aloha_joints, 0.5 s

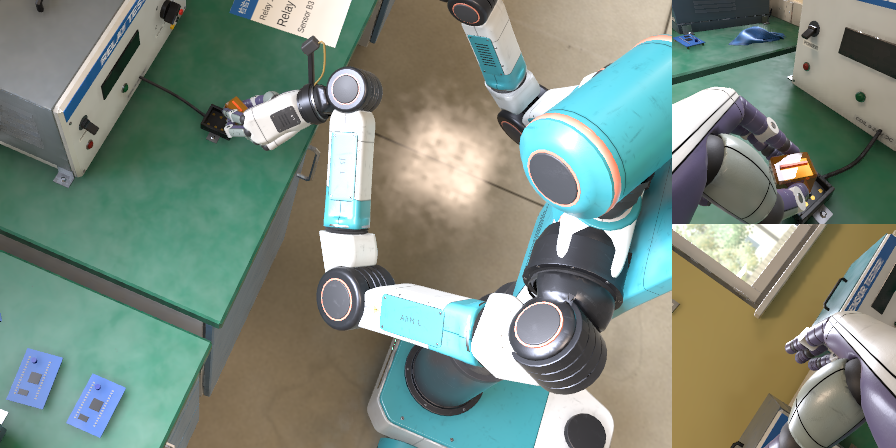R joints 13 23 19 138 20 -51 102, 526 -307 309, 83 55 13, 55 -83 4, 93, tips 15 -10 122, 21 103 119, 4 105 123, -13 105 119, -28 101 98. L joints 48 -3 -55 95 -21 -108 124, 597 -64 80, 62 -27 -73, -39 -92 0, 22, tips 15 -28 122, 23 -64 123, 7 -65 123, -8 -29 65, -17 -31 57. Torso joints 324. Camera 354 594 1260, 1 -42 -91, -92 -37 15
[0.846, -0.050, -0.951, 1.658, -0.368, -1.881, 2.164, 0.23, 0.015, -0.028, 0.122, 0.023, -0.064, 0.123, 0.007, -0.065, 0.123, -0.008, -0.029, 0.065, -0.017, -0.031, 0.057, 0.223, 0.405, 0.326, 2.410, 0.342, -0.881, 1.788, 1.00, 0.015, -0.010, 0.122, 0.021, 0.103, 0.119, 0.004, 0.105, 0.123, -0.013, 0.105, 0.119, -0.028, 0.101, 0.098, 0.324]

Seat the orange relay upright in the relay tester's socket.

[0.953, -0.227, -0.954, 1.275, -0.430, -2.010, 2.439, 0.07, 0.019, -0.050, 0.114, 0.022, -0.052, 0.120, 0.006, -0.055, 0.119, -0.009, -0.029, 0.063, -0.016, -0.031, 0.057, 0.220, 0.404, 0.325, 2.410, 0.341, -0.879, 1.786, 1.00, 0.015, -0.010, 0.122, 0.021, 0.103, 0.119, 0.004, 0.105, 0.123, -0.013, 0.105, 0.119, -0.028, 0.101, 0.098, 0.325]
